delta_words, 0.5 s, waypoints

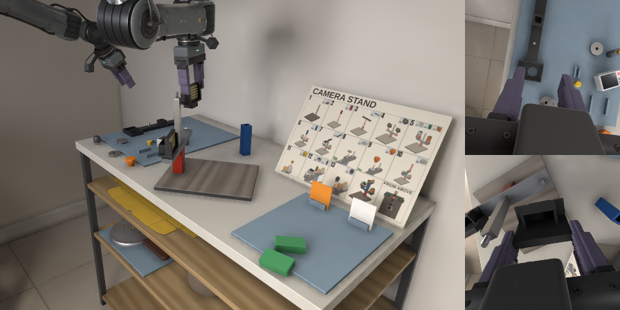R -110 246 1077, 7 100 2, 44 -5 90, 67. L -375 295 1327, 38 85 37, 70 0 -72, 44. Base. Camera 511, 2 39 92, 100 -4 0

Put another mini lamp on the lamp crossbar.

R left 16 down 62 away 20 tipaway 3 ccw 17 tipleft 3 close 10 L right 0 tipaway 0 B500500500
